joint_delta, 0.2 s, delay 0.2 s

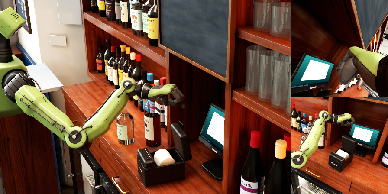R joints 38 49 95 -67 37, 621 -560 295, 51 -47 -72, 53 -48 69, 0, tips 23 45 81, 17 49 125, 6 44 75, -10 40 67. Torso joints 933. Camera -156 -1964 1004, 37 84 -38, 91 -42 -4

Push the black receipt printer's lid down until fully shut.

R454490468558523500t498499499i500499500m500500499r500500500
